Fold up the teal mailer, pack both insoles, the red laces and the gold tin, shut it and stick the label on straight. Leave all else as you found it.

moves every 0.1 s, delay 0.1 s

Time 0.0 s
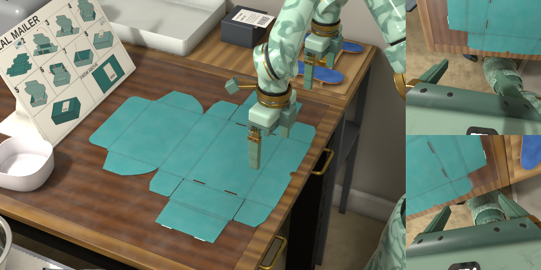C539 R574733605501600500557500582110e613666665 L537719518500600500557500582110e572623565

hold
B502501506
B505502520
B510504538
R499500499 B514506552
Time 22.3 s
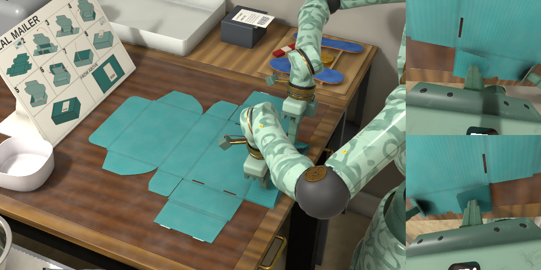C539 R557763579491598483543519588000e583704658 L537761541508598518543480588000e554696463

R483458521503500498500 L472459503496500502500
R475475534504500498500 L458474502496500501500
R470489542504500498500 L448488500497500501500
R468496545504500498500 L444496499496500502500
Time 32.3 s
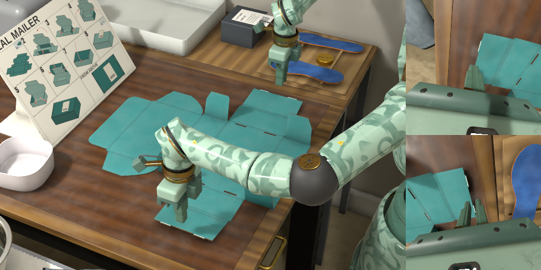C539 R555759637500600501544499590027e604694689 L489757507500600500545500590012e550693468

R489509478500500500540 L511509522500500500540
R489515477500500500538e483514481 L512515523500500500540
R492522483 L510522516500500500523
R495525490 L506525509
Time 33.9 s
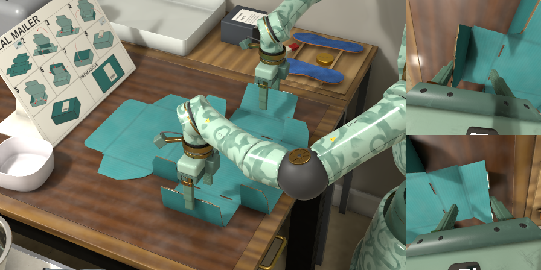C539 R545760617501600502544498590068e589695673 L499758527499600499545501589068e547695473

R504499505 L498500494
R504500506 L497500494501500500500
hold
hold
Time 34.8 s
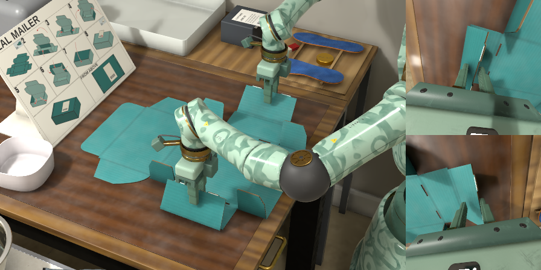C539 R547760620500600501544499590016e591696675 L498758524499600499545501589016e547695472

hold
hold
R501505500
hold
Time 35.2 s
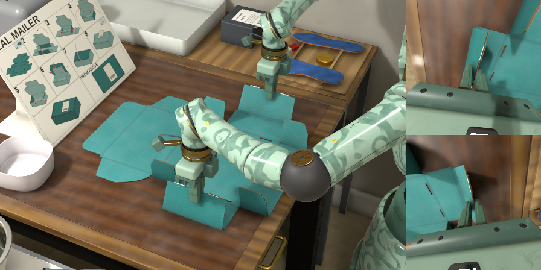C539 R546759619499600500544500590009e591695675 L498758524498600498545503590009e547694472

hold
R497505495 L499501499
R494505490 L496500493
R492506487 L495501490
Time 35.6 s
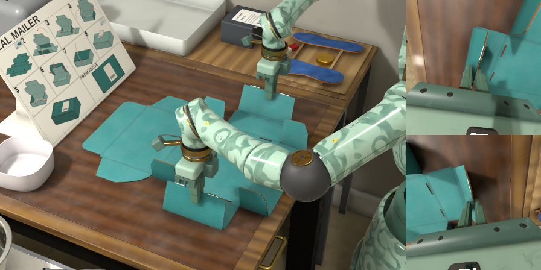C539 R546758619499600500544500590008e591695675 L497757523498600498545503589008e547694472

R492507489 L495502490
R495508495
R498509501 L499503498
hold
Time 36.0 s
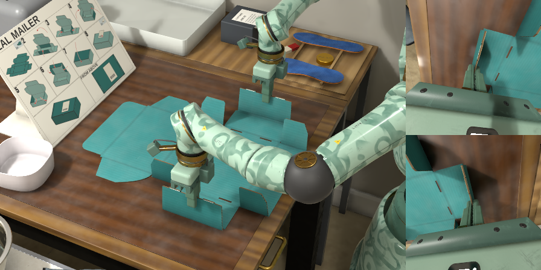C539 R544757614499600500544500590002e587694670 L495757519499600499545501589002e548694470

hold
hold
R497493499 L500489503
R494476495 L501474507
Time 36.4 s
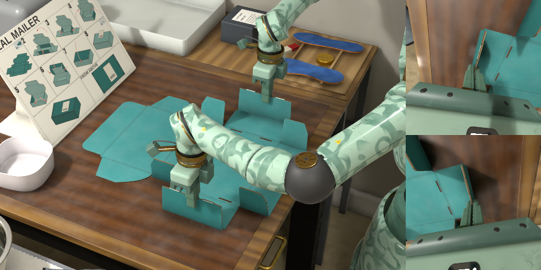C539 R543757613500600500544500590002e587694670 L495757519499600500545500589002e548694470

R492462486 L505462514
R490460477 L511461522502500499500
R486466469e485483476 L516467531
R484475467498499501534 L516476533502500498534
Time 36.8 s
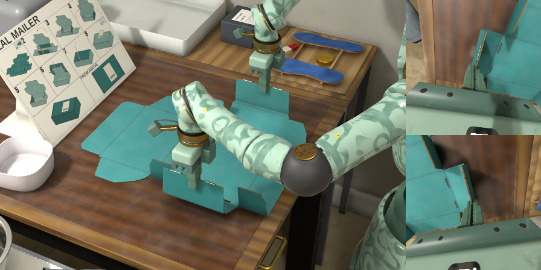C539 R540745609501600503544497590002e583685666 L497744524498600498544502590002e547689471

R490482479 L510482522
R498484494498497501539 L502484507502502499540
R502479498498486502500 L503477504502513500516
R503478492498472502513 L508474513502525499513
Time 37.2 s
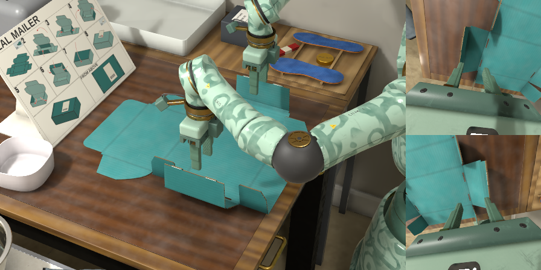C539 R536736601501600501543498590053e579680658 L501736532500600499545501589044e544685474

R508490487498465502500 L514486527502531499500
R514504484497464503513 L519500538502532499506
R518511484496465503500e503527503 L522509543502532499500
R519512484496465504513 L523510545502531499506
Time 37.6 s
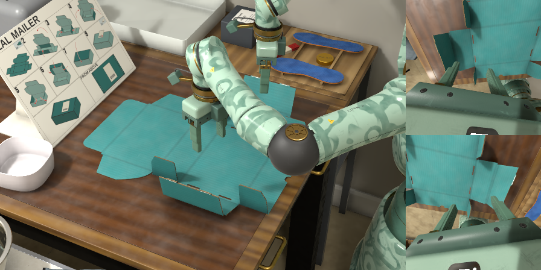C539 R540732596498600497499502600079e579682659 L506730542500600502577499564063e542684478

R520512484497465505500 L523510544503530500500
R520513484498464505506 L523510544503530500506
R520515485498464505500 L523513542503531500500
R521518486499465505500e507530497 L521517539503532500500
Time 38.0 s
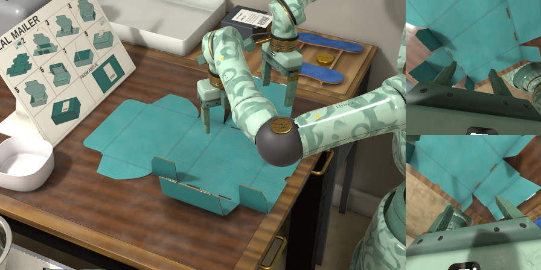C539 R548737590494599491449505586098e581693660 L515734561502600504597497524075e537689490

R522521487501465505500e508531495 L515528529503531501500
R522521488502467505500e507528494 L509540516502530501500
R514514492501479503500 L505548506502529501500
L502547501502526502500
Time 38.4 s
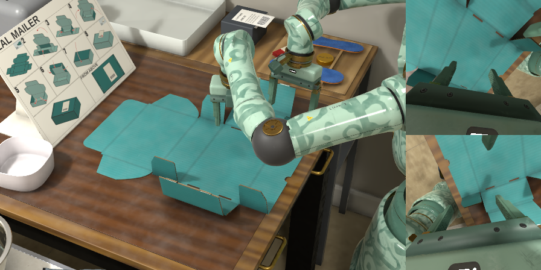C539 R557745584493599488413500550098e584705658 L521746573503600506598498479075e537700500

R501500500500499500500 L500530499501516502500
hold
L500501499
R500500500
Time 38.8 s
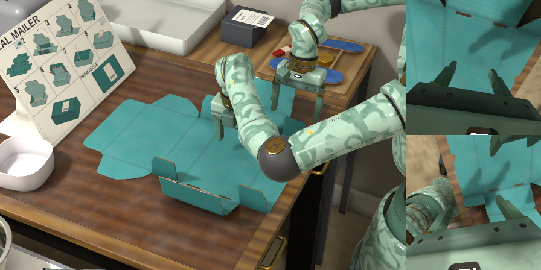C539 R558747584493599487410499544098e584707658 L522758574503600506589500455075e541710501

L500502500
L501514502
L503526504
L503525503
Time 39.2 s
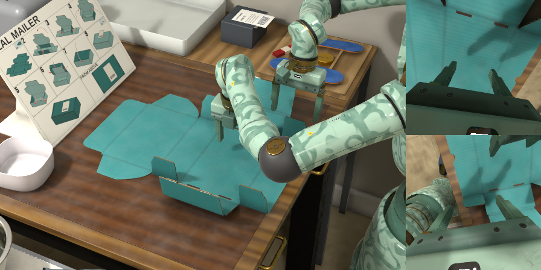C539 R558747584493599487410499544098e584707658 L522761574503600507590500456075e541711501

R500502500 L501517502500500500500
R501513502 L500510500
R501526504500501499500 L501507500
R500533505 L501507499
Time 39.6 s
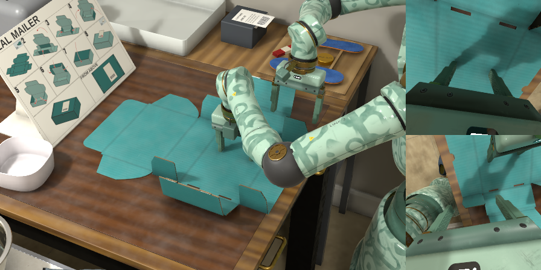C539 R558749584493599487410499544098e585708658 L522769575503600507590500456074e543715502

R498531505501501499492 L501508499499500499503
R496519505 L501508499499500499503
R492505505500500500495
R490495505
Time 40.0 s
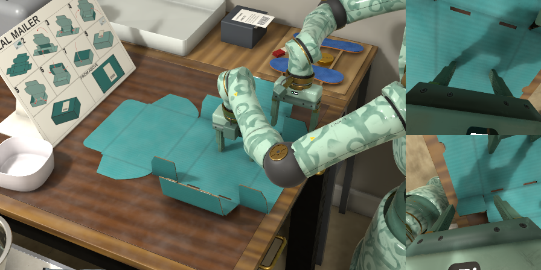C539 R558761586495599488411500545090e589716658 L522769575502600506590501456076e543716502

R488490506
R485487508e497493501
R482486509501500501497
R480487510
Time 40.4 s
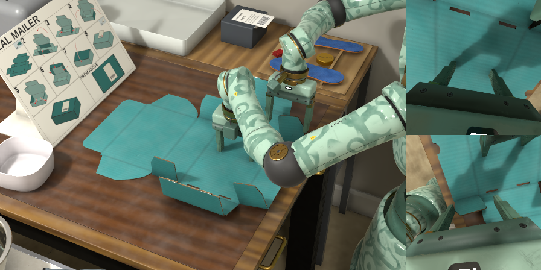C539 R554757588495599487411501545089e588714658 L522769575502600506590501456077e543715503

R477488512501501501494
R475490513
R474494514501500502493
R474500514501500502500
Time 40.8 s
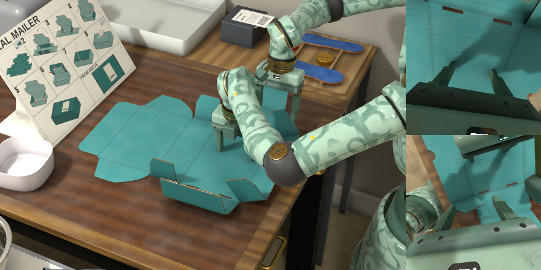C539 R546752591496599487411502545083e586710659 L522769575502600506590501456077e543715503

R475506514501500502490
R477511513
R481515510502500502490
R489517506
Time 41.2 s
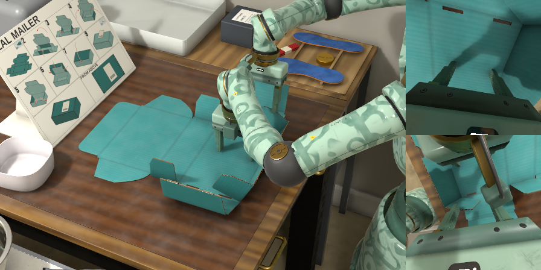C539 R537751596496599487411502545068e585708658 L522769575502600506590501456077e543715503

R497517501
hold
R503514497500500501500
hold
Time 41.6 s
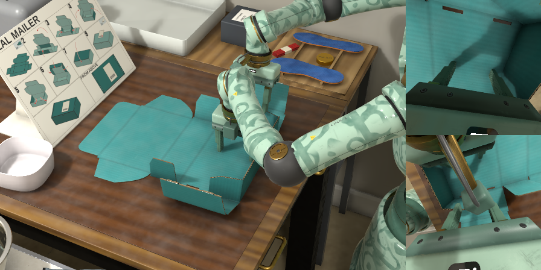C539 R533753599495599488411501545056e585709657 L522769575502600506590501456077e543715503

hold
L500486500500499498508
L499464501500498498517
R503511497 L497446502501497500500
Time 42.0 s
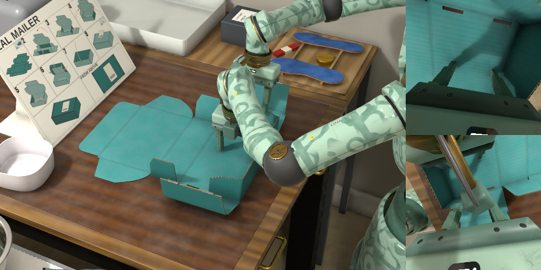C539 R533753599495599488411501545057e585709657 L522767575503600506590500457084e543715503

L502446501500497499506
L515463494499498498500
L527485487498499497500
L522516489
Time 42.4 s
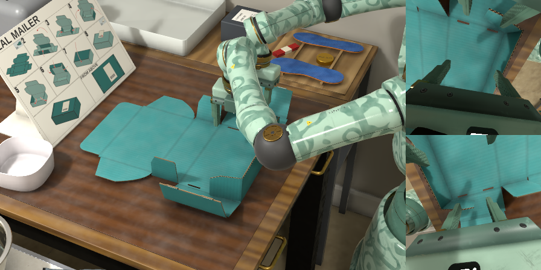C539 R533754598495599487411501545057e585709657 L524748575503600506592500460100e538703501

L509540496499500498500
L500551500
L496547501
L496534500
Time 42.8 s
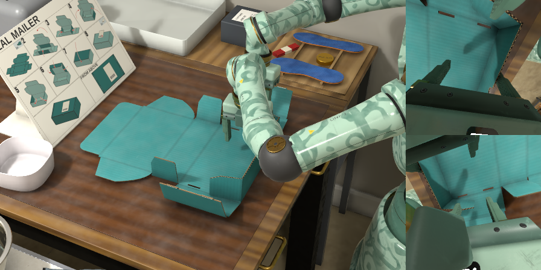C539 R533754598495599487411501545057e585709657 L529761573506600505592496460100e541710499

L498521500
L499511500
R501508498500500501522
R496494501500498500500
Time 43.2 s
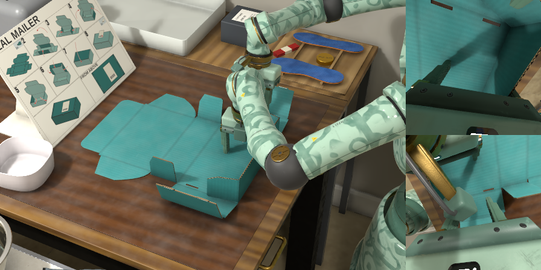C539 R533754598495599487411501545057e585709657 L528768573504600505592499460099e544714499

R489480504500496500528
R475474510501496501500e490484494
R466480514500498501506
R461492517
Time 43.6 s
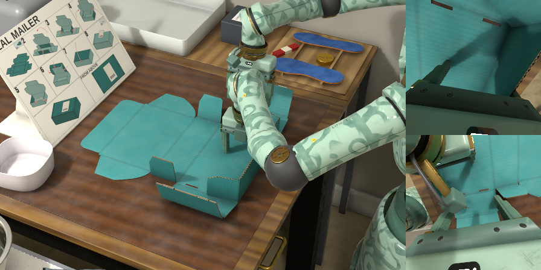C539 R529747600495599488409500541091e583705656 L528769573502600506592500460099e544715499

R459499518
R458504518
R461507516
R475506511
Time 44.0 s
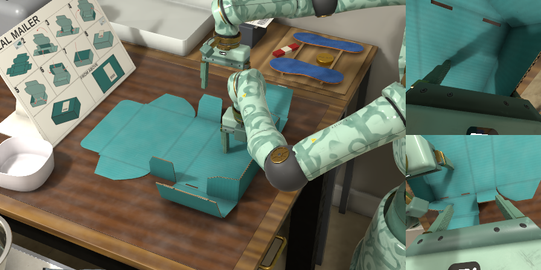C539 R512745607495599487409501540097e578700647 L528769573502600506592500460100e543715499

hold
hold
hold
R498501500500500500500
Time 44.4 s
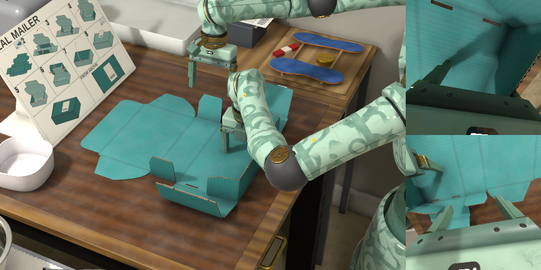C539 R506747610495599487409500541097e576698642 L528769573502600506592500460100e543715499

hold
R499508501
R501522502500501500500
R502533503500502500500
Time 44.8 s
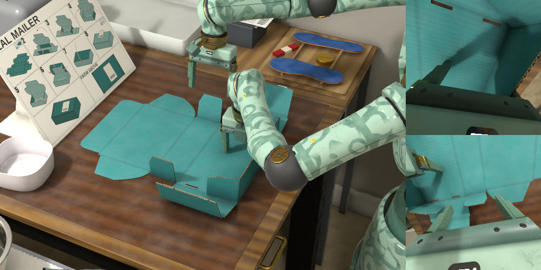C539 R506747610494599487409500540097e576698642 L528769573502600506592500460100e543715499

R502535504500502500500
R503527502500502500493
R506513499
R508501497
